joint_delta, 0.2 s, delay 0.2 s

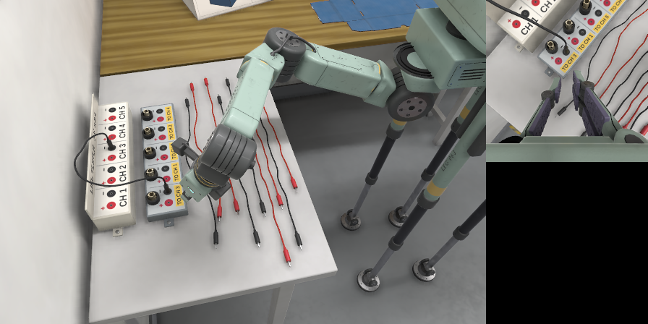R joints 10 111 -84 78 -96 110 111, 787 222 111, 32 -33 -89, -72 -70 0, 20. Torso joints 570. Base. Camera 728 667 772, -7 -61 -79, -99 12 0

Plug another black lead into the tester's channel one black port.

R458498482404624505688500 B500500500
